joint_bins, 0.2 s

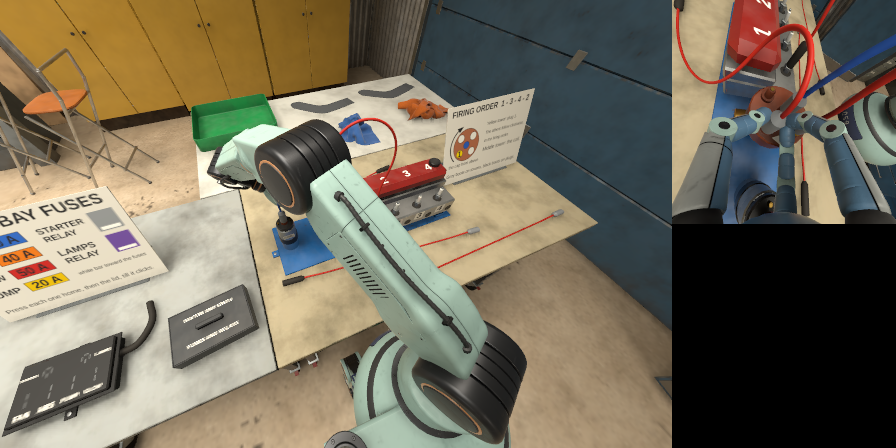R joints -28 50 71 144 -101 55, 470 98 180, -30 -77 -56, -94 33 4, 11, tips 0 -25 149, 10 4 145, -2 5 142. Torso joints 305. Base. Head -20 55. Camera 36 186 697, 54 -20 -82, -34 -94 0

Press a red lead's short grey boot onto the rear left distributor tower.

133 136 112 139 115 135 0 128 128 128 128 128 128 128 128 128 128 128 128 128 128 128
